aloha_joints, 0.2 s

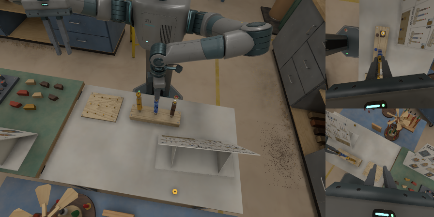R joints 124 57 -79 109 -72 101 38, 532 -302 1290, 37 13 -92, 34 -94 0, 25. L joints 119 23 -108 115 -68 74 10, 493 55 1048, 0 0 -100, 97 26 0, 13. Torso joints 684. Base. Camera 998 110 1756, -52 -2 -85, -15 99 7
[2.079, 0.400, -1.891, 2.006, -1.181, 1.295, 0.169, 0.10, 2.170, 0.990, -1.385, 1.908, -1.250, 1.763, 0.660, 0.19, 0.684, 0.000, 0.000, 0.000]

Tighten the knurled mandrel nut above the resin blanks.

[1.997, 0.415, -1.819, 2.010, -1.241, 1.353, -0.444, 0.11, 2.170, 0.987, -1.386, 1.900, -1.250, 1.765, 0.656, 0.19, 0.682, 0.000, 0.000, 0.000]
